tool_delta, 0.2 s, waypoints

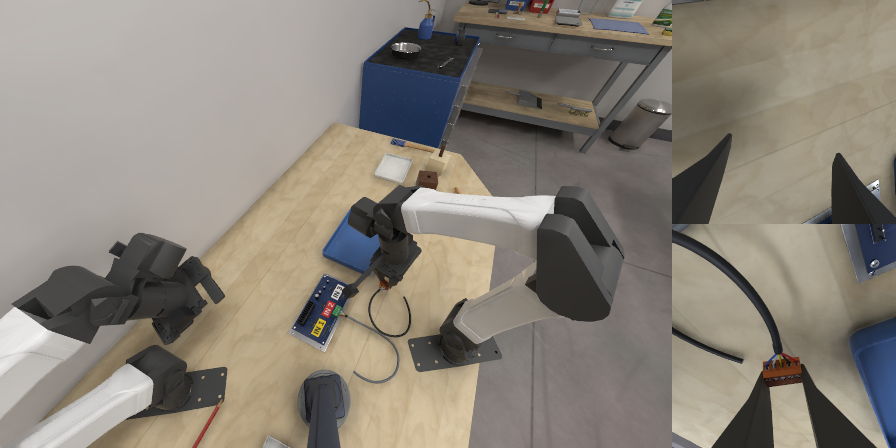R 123 586 319, 23 96 15, -73 7 68, 24. L -306 511 277, 9 90 43, 75 -35 57, 75. Camera 1442, 0 76 65, 100 0 0

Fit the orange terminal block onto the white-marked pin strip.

R508508491493505471490
